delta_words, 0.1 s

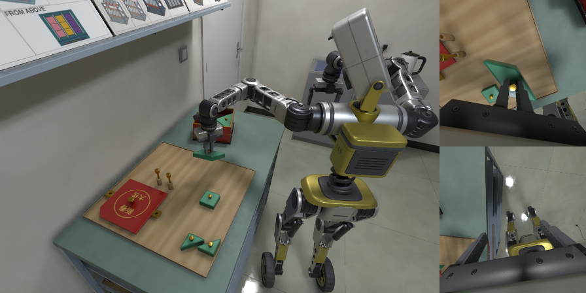R 488 511 972, 0 100 0, 100 0 -6, 110. L -37 649 789, 0 100 -1, 90 1 44, 15. Base. Camera 1664, 1 62 78, 100 -2 0

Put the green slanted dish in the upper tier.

R right 0 tipaway 0 L away 53 ccw 1 close 15 B500500500
